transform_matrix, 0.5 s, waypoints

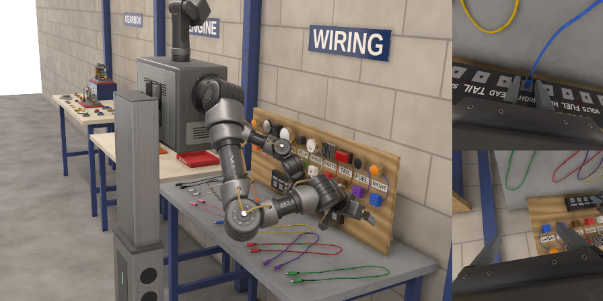R 448 -474 232, 80 22 -57, -27 96 0, 110. L 652 5 71, 49 0 -87, 2 100 1, 30. Base. Camera -671 -1568 865, 48 83 -27, 87 -49 3
right matrix: -0.544 -0.266 0.796 0.448 -0.152 0.964 0.218 -0.474 -0.825 -0.002 -0.565 0.232; gripper: 0.110
left matrix: -0.873 0.018 0.488 0.652 0.019 1.000 -0.004 0.005 -0.488 0.006 -0.873 0.071; gripper: 0.030
base: 0.000 0.000 0.000

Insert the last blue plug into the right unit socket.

right matrix: -0.545 -0.265 0.796 0.448 -0.152 0.964 0.218 -0.474 -0.825 -0.002 -0.565 0.232
left matrix: -0.867 0.045 0.497 0.602 0.042 0.999 -0.018 0.019 -0.497 0.006 -0.868 0.104
